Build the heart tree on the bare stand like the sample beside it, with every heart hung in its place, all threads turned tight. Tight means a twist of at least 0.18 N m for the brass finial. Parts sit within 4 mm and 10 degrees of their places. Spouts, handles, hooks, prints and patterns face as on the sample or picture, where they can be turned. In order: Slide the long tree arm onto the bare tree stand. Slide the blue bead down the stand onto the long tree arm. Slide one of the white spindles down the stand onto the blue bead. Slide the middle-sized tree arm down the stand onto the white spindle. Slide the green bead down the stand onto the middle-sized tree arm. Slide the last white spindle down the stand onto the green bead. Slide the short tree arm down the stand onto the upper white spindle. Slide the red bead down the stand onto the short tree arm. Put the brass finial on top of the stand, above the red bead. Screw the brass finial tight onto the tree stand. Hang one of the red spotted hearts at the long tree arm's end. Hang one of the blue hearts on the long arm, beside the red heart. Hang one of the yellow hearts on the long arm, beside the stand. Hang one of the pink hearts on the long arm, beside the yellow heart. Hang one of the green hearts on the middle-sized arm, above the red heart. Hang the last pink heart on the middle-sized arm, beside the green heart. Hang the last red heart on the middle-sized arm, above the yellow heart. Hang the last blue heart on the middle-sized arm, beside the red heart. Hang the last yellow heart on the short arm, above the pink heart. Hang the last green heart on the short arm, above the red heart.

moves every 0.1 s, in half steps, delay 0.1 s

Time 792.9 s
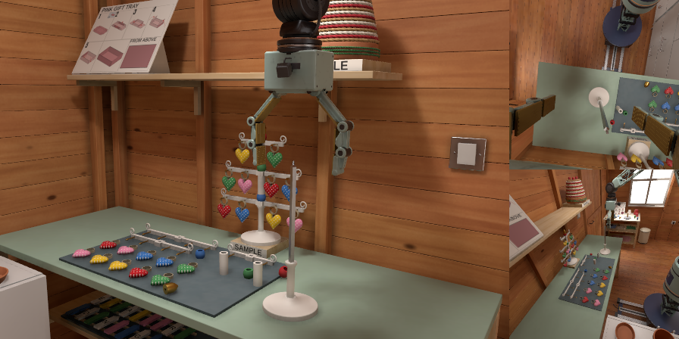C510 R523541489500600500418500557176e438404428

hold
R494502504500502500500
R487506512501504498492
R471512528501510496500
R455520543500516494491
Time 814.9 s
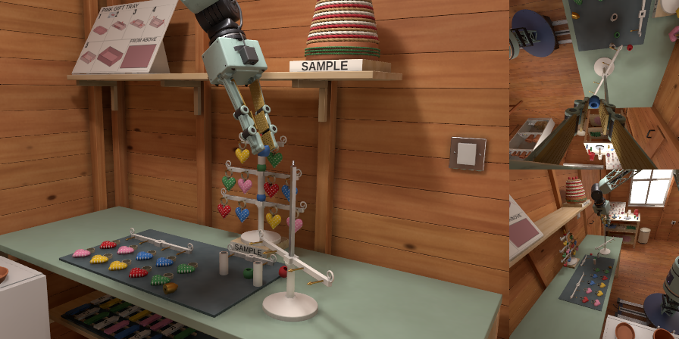C510 R509526506532587463575500566027e420405449

R565502502497502497500
R549506505
R531504507
R518502504
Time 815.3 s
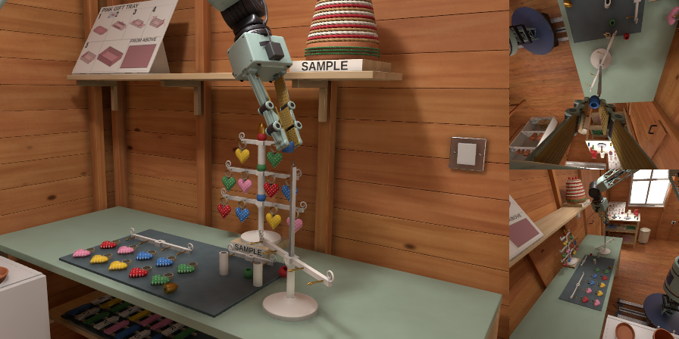C510 R521526506531587461577501564027e427410452

hold
R502502501501500498500
hold
hold
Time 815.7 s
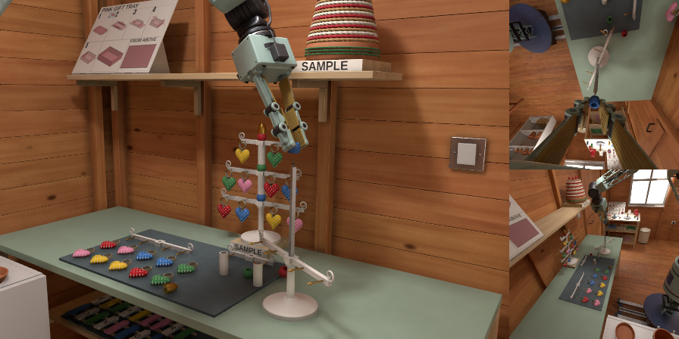C510 R522526506532586462576500565027e427410452

hold
R500504500
R500510500
R500518500
R500524500499500502500
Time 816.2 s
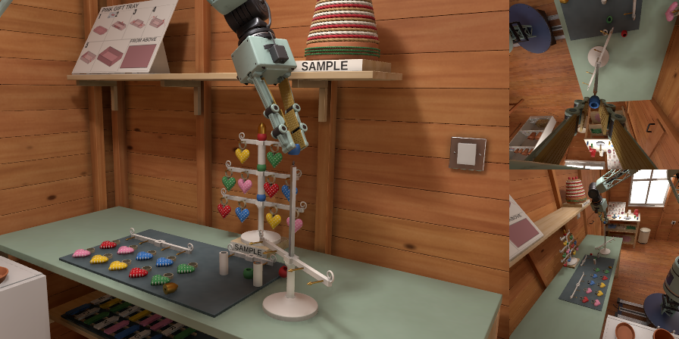C510 R522528506532586462576500565027e427410453

R500526500
R502528501
R500528500
R500534500
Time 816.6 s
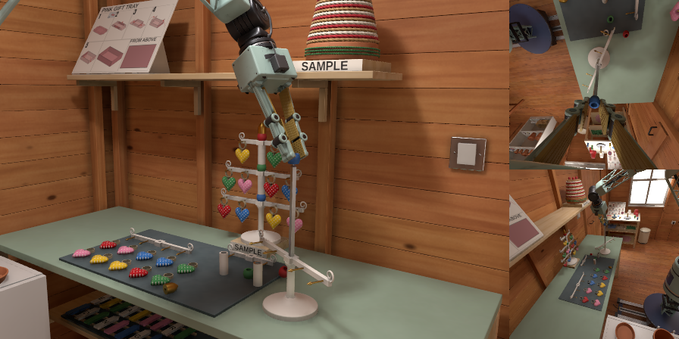C510 R522534506532587461576501564027e429412455

R500544500
R500556500
R499566502
R499570502
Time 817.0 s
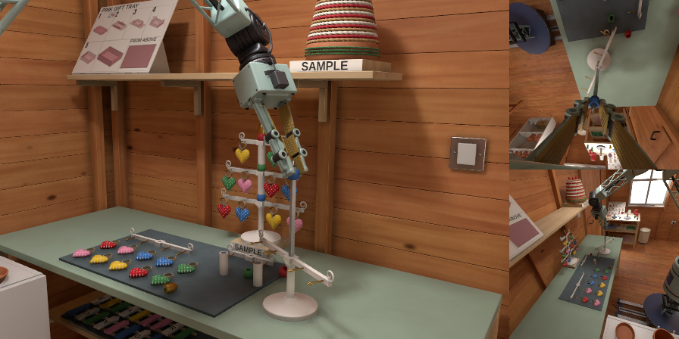C510 R522545506532586461577501564027e432415458

R499574502
R500574500
R499572502
R499572502
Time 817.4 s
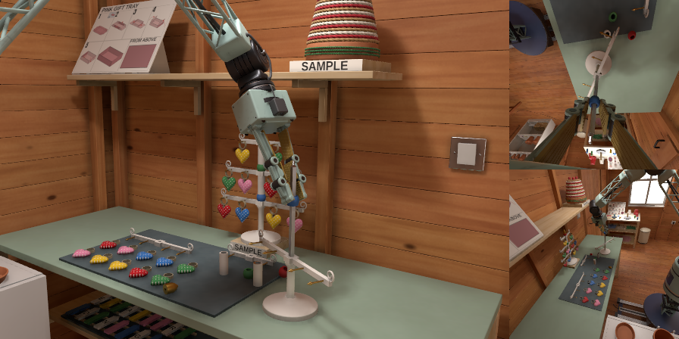C510 R522560506532586461577501564027e435421463

R499572502
R500574500
R502574501
R500572500
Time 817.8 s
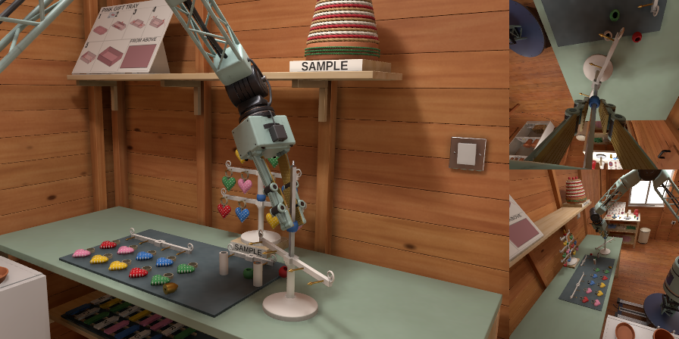C510 R522575506532586461577501564027e440427468

R499562502
R499548502
R499532502
R500518500502500501514
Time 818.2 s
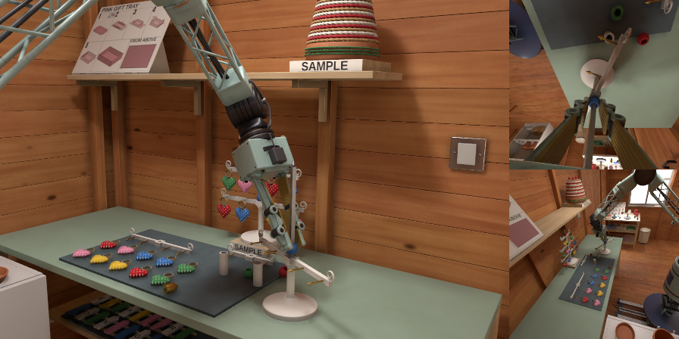C510 R522586506532586461576501564027e442432472

hold
hold
hold
hold
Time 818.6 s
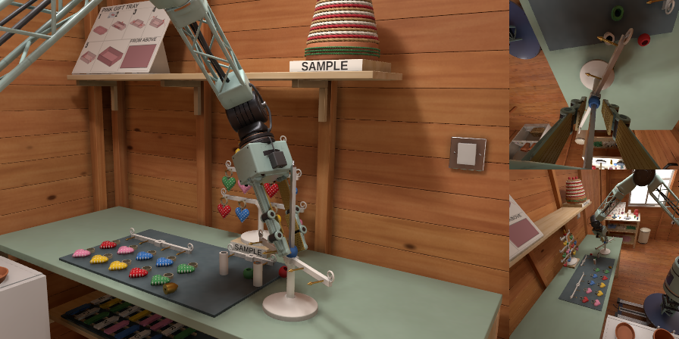C510 R522587506532587461577501564041e443432472

hold
R499494502
R499488504
R488480515
R475474527
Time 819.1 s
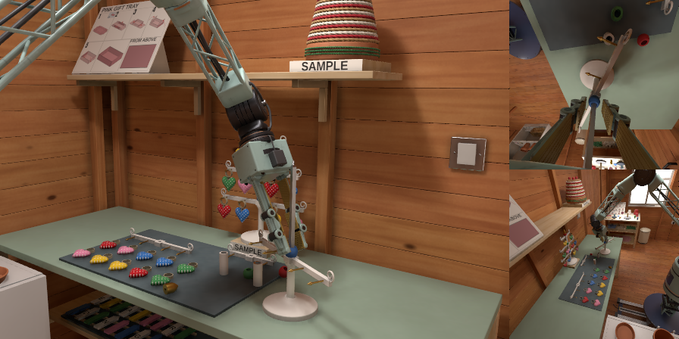C510 R522585507532587461577501564041e442431471

R461474543501496498500
R452480549499490497500
R449492545499482497500
R450500537499476497500
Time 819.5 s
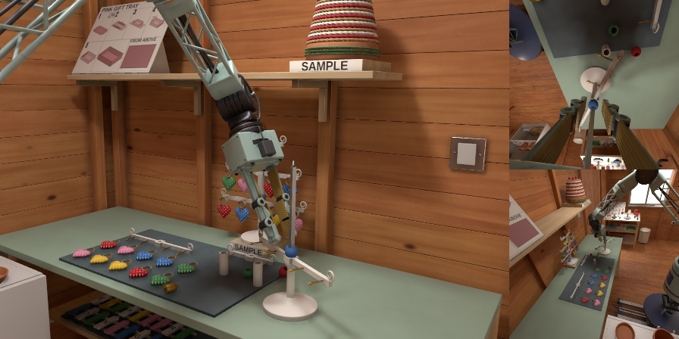C510 R514580515534586463573500568041e434429474

R455506524499468496500
R459512519499462496500
R461514513499460496500
R462514512499460496500
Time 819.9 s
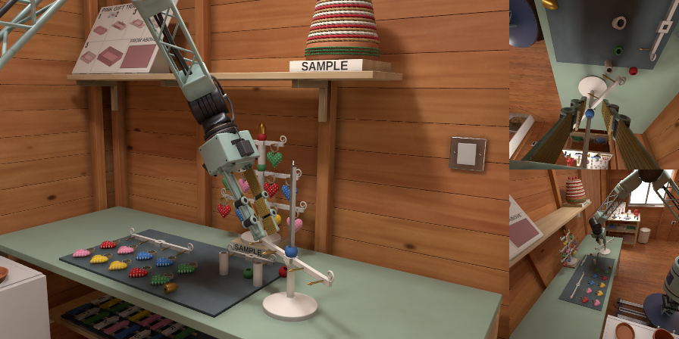C510 R505582520545584471555499583041e425424475

R462512512499460496500
R461512513499462496500
R461516513499462496500
R461514513499462496503
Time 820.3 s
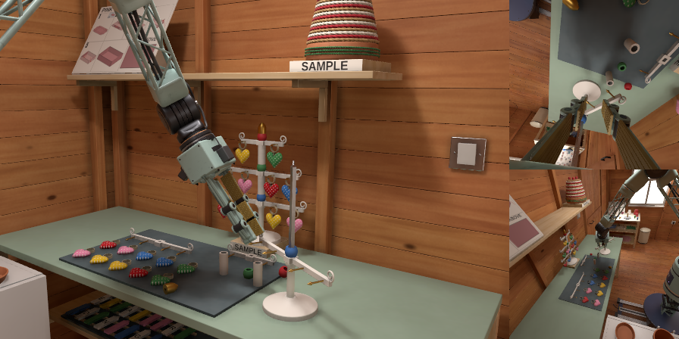C510 R497585523555582485530498596041e417420474

R466514511499460496500
R472516513499460497500
R483522513499460497500
R495524513499462496500
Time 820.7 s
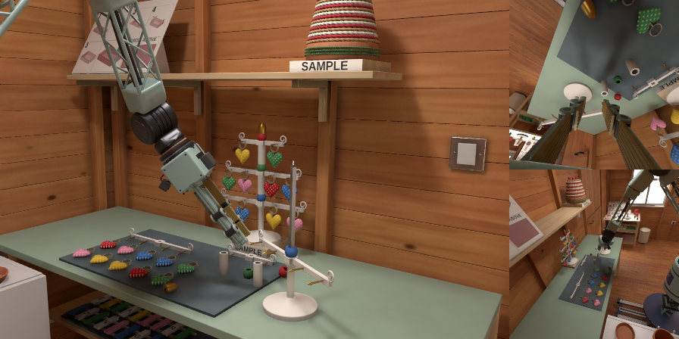C510 R490588526561580501501498600044e414418473

R511528510499462496500
R519530511499462497500
R522530510501466498500
R524530511501470496500
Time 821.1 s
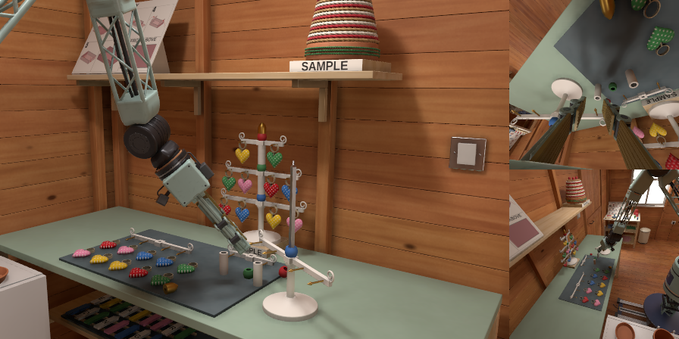C510 R492594528561578516474500597044e420421473

R522528510501478498500
R520524509501486498500
R514518507
R509510505
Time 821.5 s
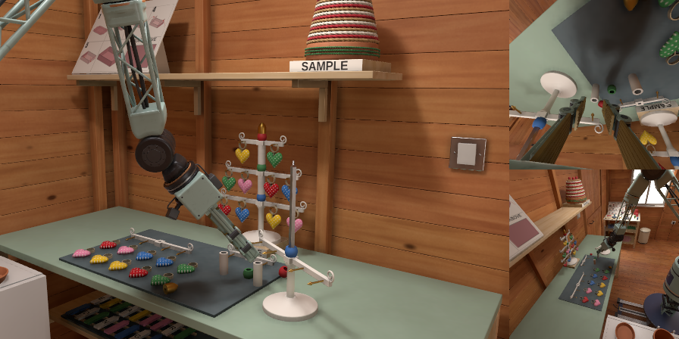C510 R496600530559577524461501592044e426425474

R506504502502498501500
hold
hold
hold
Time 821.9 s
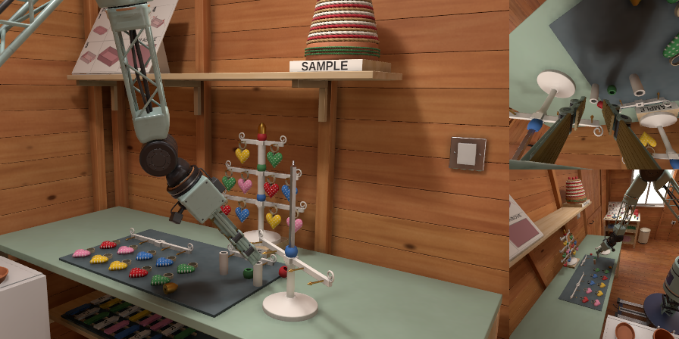C510 R497601530559577526460500592044e427425474

hold
R508506503
R513516505
R521526508
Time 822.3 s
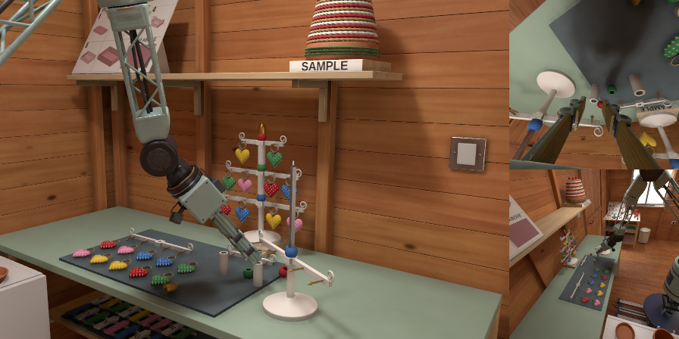C510 R498601531559577526460500592044e428426475

R522530510
R520524509
R513516505
R506506502
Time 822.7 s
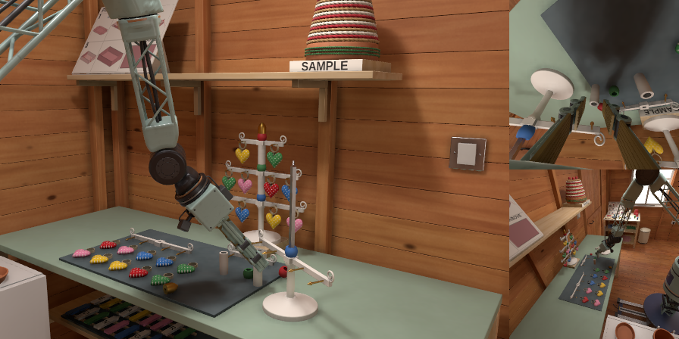C510 R502607533559577525460500592044e432431478

hold
hold
R500500500500500500466
hold
hold
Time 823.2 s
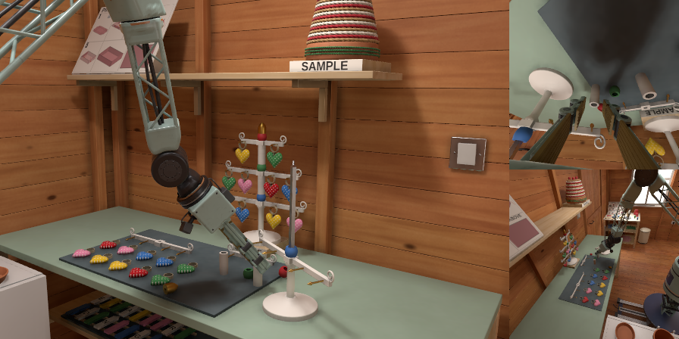C510 R503607533559577526460500592044e432431478

hold
hold
hold
hold
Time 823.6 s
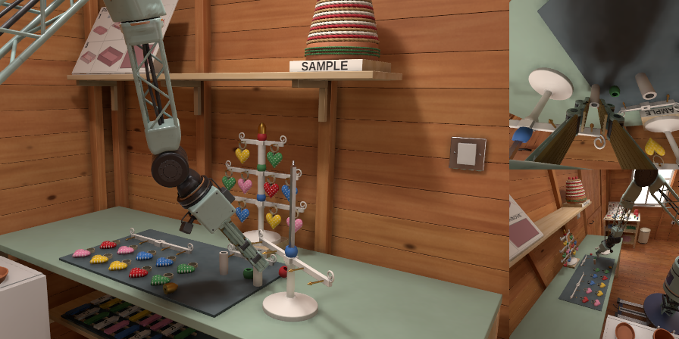C510 R503607533559577526460500592023e432431478

hold
R495494496
R486486493
R467474486
R451468478
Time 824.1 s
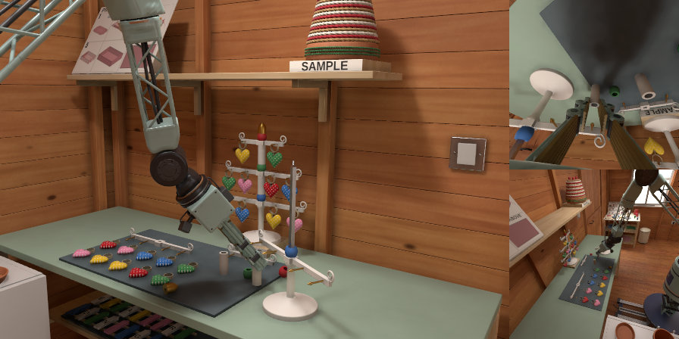C510 R501605532559577526460499592023e430428477

R444454471498504499500
R451440471498506499500
R475424474497512501500
R499412478497514501500
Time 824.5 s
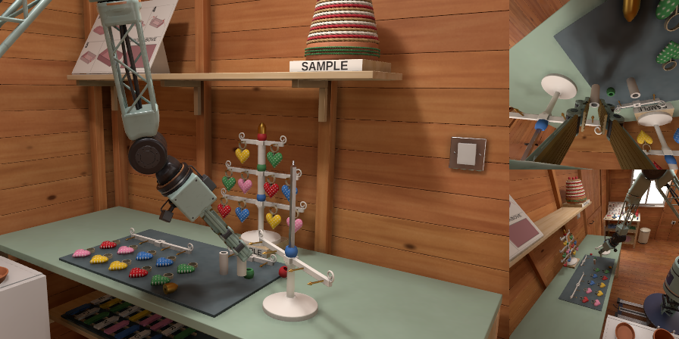C510 R490595526560576525462500593023e419418469

R521400484497518501500
R531392486499520502500
R537390486500520500500
R539390487498518499500
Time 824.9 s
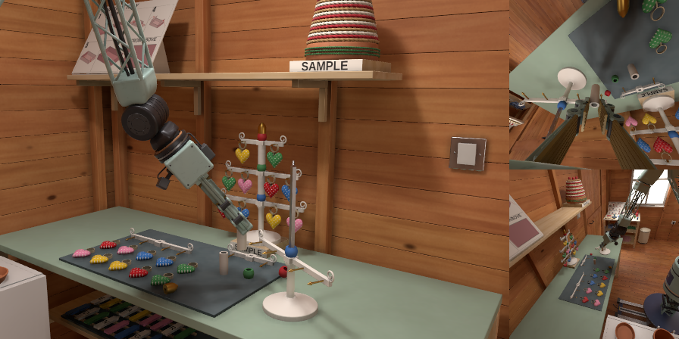C510 R494574523561577517474499597023e413406455

R538390488499518497500
R538390488499520497500
R539390487499520497500
R539390487499520497500
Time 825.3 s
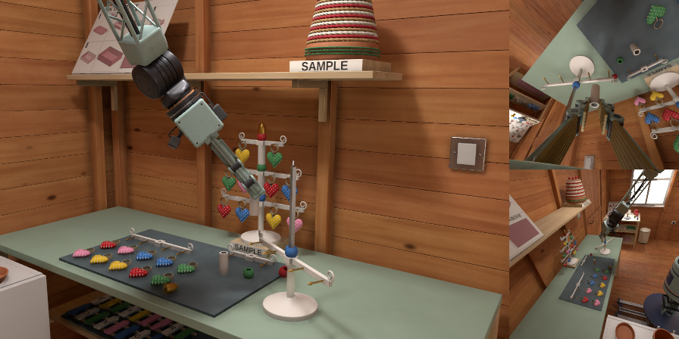C510 R502551520563577509486500599023e408398443

R538390488499520497500
R538392488499518497500
R538398482499518497500
R541410475499518496500
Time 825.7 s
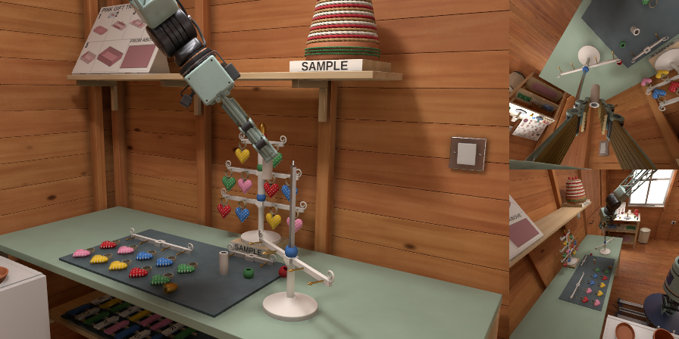C510 R510529518563578501499500600023e405394435

R545432465499518496500
R544458461499514496500
R538482459499510496500
R531496462499506497500
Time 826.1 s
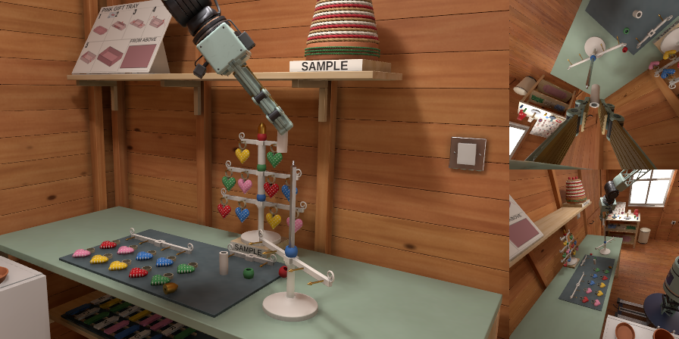C510 R518517510563577494510500600023e406393431

R520504475
R511504487
R504502495
R501500498
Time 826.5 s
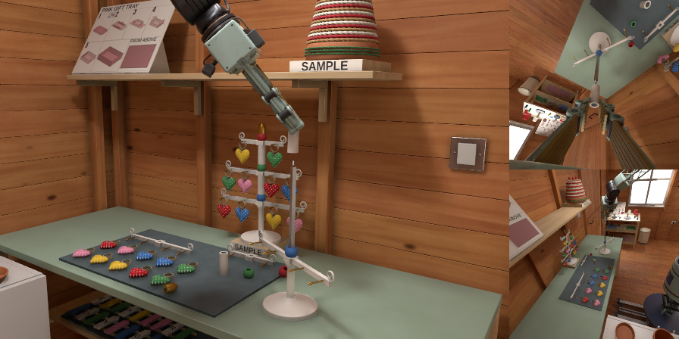C510 R522517506563577493511500599023e407393430

hold
hold
hold
R500504500
R501510498503500499500
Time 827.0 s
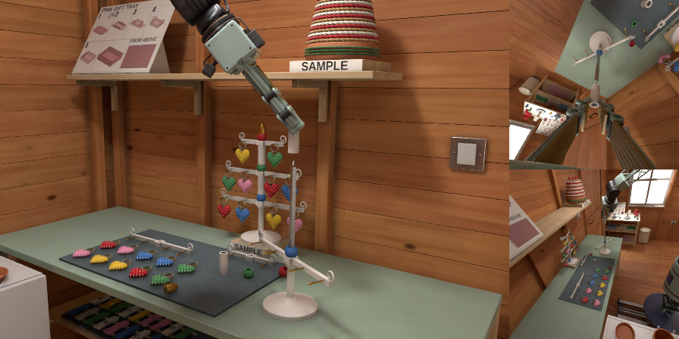C510 R522517506564577493512500599023e407393430

R501518498
R501524498503500499500
R500528500
R500528500
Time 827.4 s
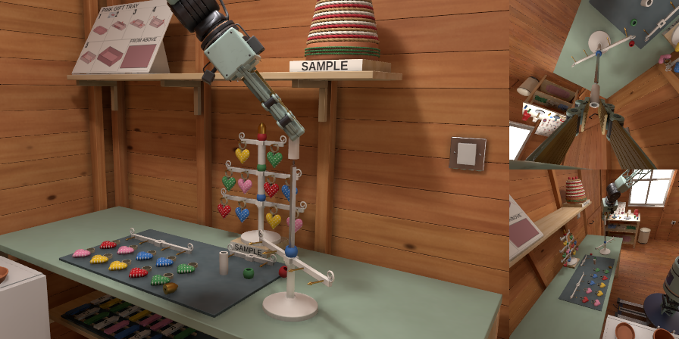C510 R522522505564576494512498599023e408394431

R500530500
R500536500
R500550500
R500560500
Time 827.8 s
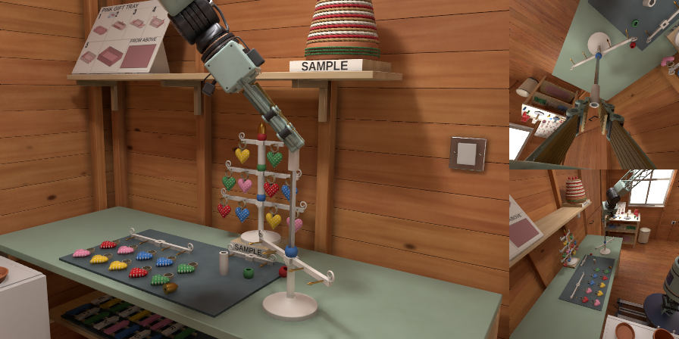C510 R522530505564576494512498599023e411396434

R500568500
R500574500
R500574500
R498574499
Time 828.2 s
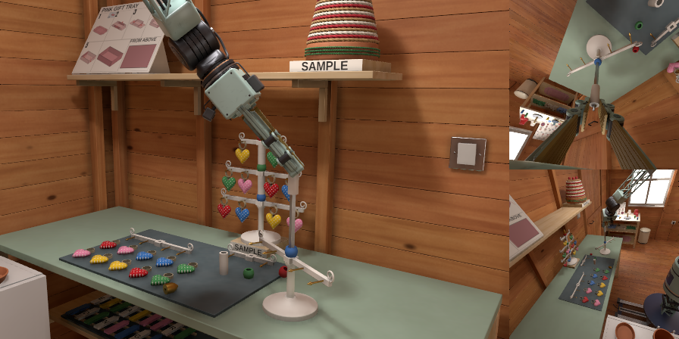C510 R522544505564576493512499599023e416400441

R500574500
R498576499
R500576500502500501500
R500574500
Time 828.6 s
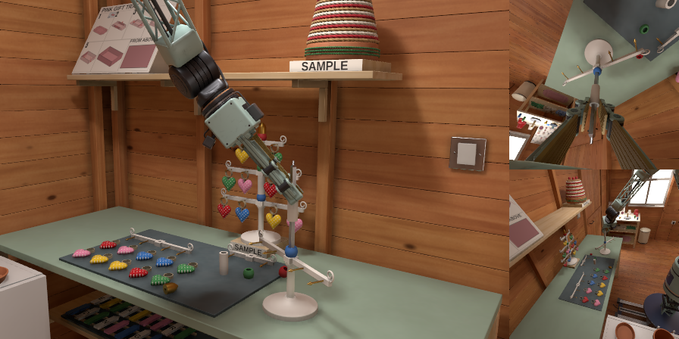C510 R522560505564576494512498599023e422406449

R500564500
R498552499
R498534499
R500520500499500502513
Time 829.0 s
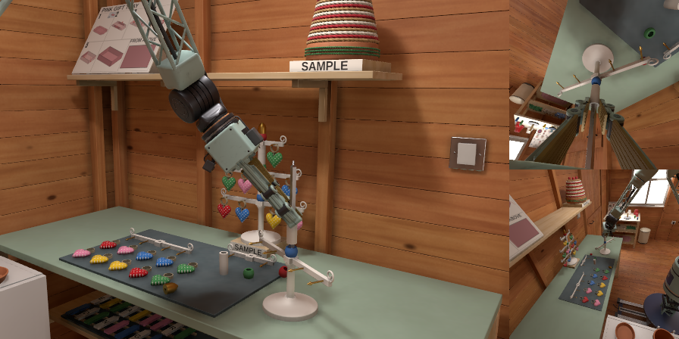C510 R522571505564576494512498599023e426411455

hold
hold
hold
hold
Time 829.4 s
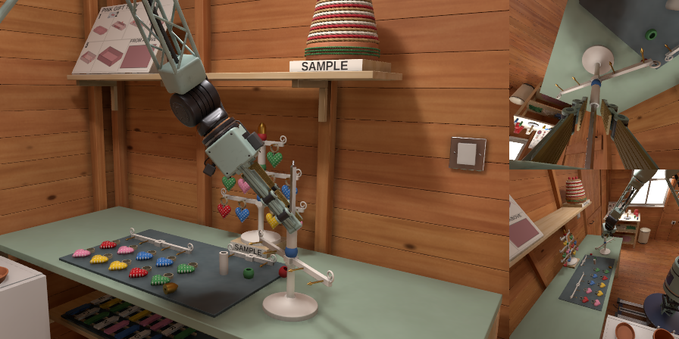C510 R522572505564577493512498599036e427412455

hold
R498494499
R496488501
R480478501
R463474508
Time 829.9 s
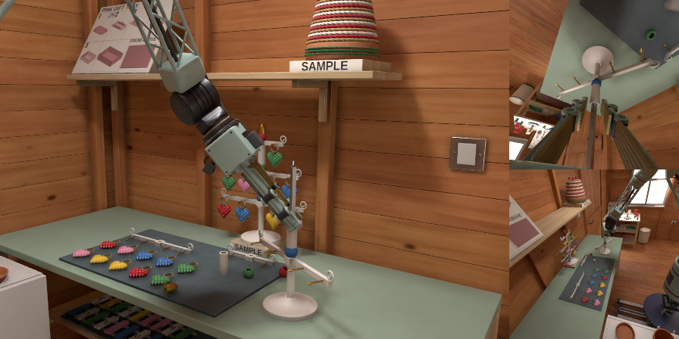C510 R521570505564577493512498599036e425410454

R438476518
R423486529501502503500
R415500548502506505500
R415512563501510509500
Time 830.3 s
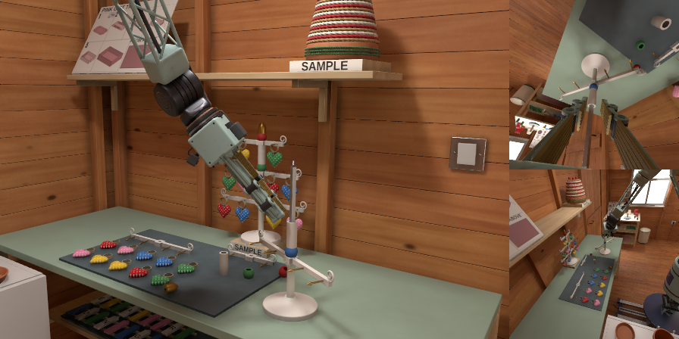C510 R508566510564577494513497599036e415407455

R420528579502510511500
R424532587502512511500
R427534590504512512500
R426536592504512512503
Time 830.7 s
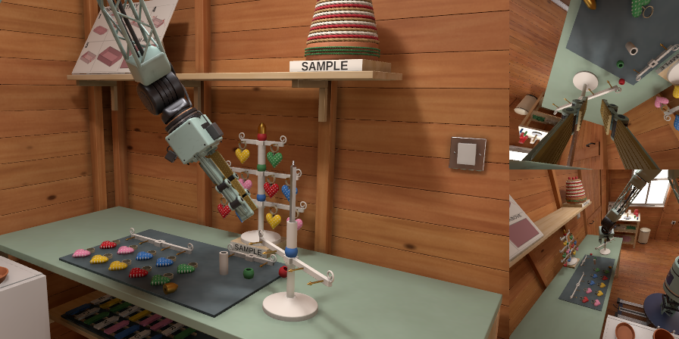C510 R492571525558581490521497598036e410413467

R427534588504510512500
R427534590506510513500
R427534590506510513500
R427534590506510513500
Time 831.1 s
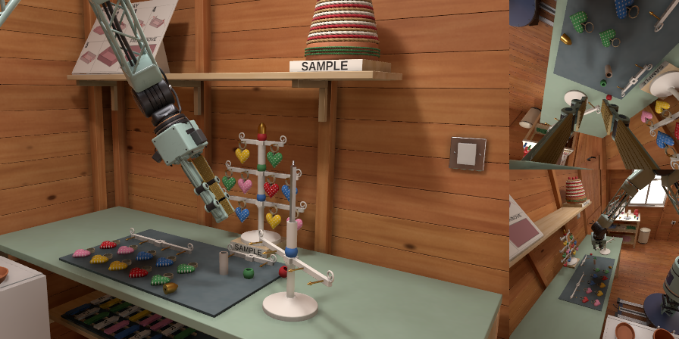C510 R476578544551585487529497596039e405421480

R427534590506510513500
R427534590506512513500
R427534590506512513503
R427534590506510513500
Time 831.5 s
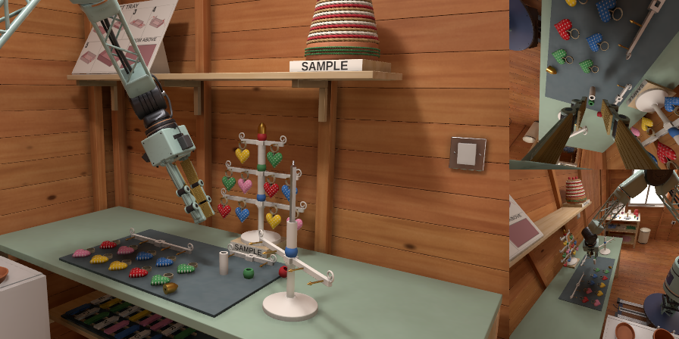C510 R461584562543589485538497592039e400431492

R427534590506510513500
R427534590506510513500
R428536591507510511500
R429536589507510511500
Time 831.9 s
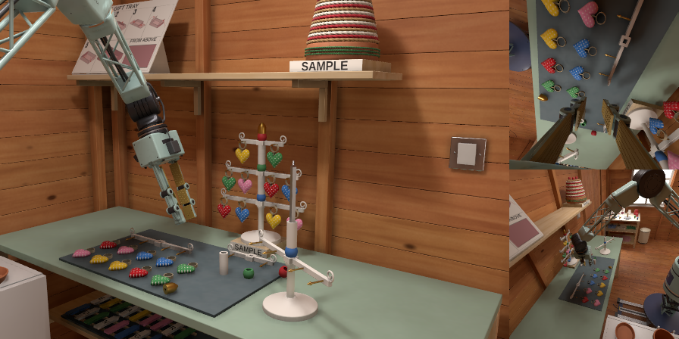C510 R445591581534593484545499589042e395443504

R429538589509512512500
R431540585508512514503
R440544576507510511503
R451548563505508508503
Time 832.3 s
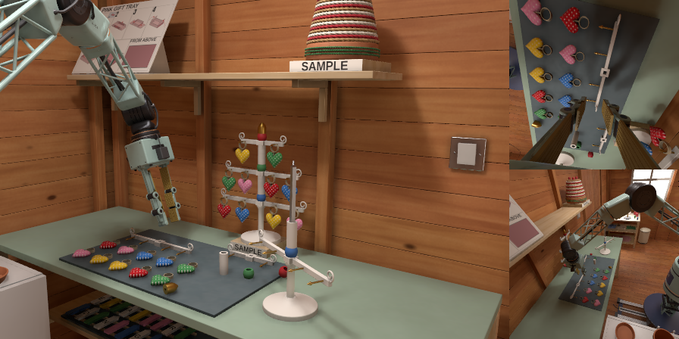C510 R431598598526595484553500585044e391457515

R467546543506504506500
R482540525507502505500
R494526511505502504500
R498516506
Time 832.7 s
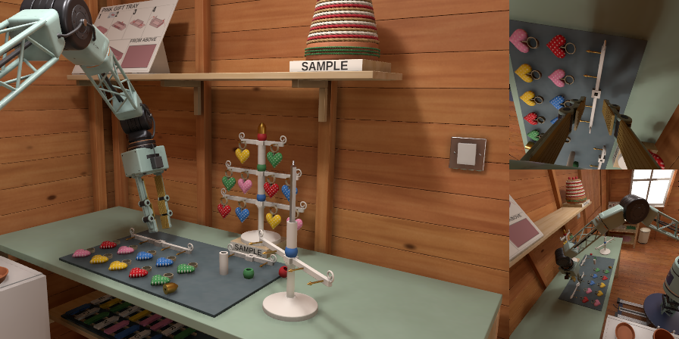C510 R424607606522596484556500583045e390465519

R502506501
hold
R503502499
hold
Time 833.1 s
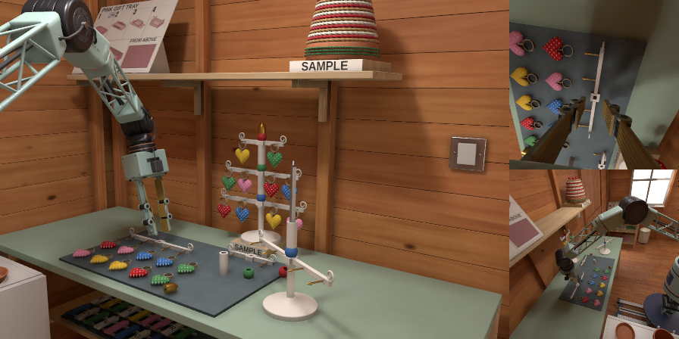C510 R424608607521597485556500583045e391465519

hold
hold
R502508501
R502520501
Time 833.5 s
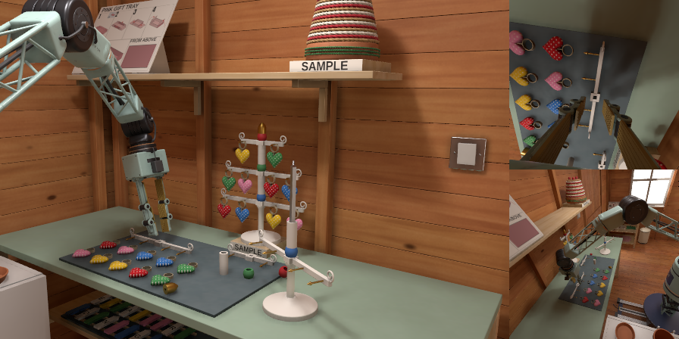C510 R424609606521597485556500583045e391466519

R502534501
R503540499
R503534499
R500522500
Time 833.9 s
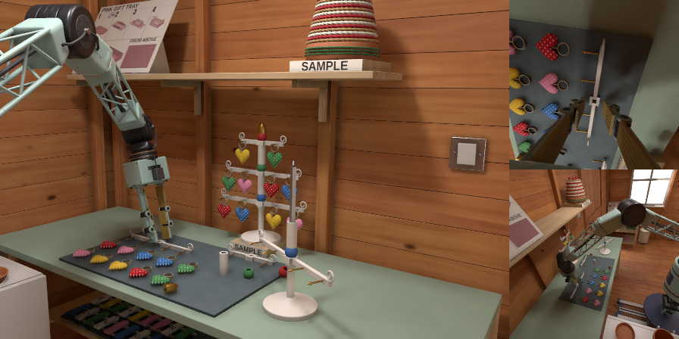C510 R425616606521597485557500582045e391470522

hold
hold
R500500500
R500500500500498500467
hold
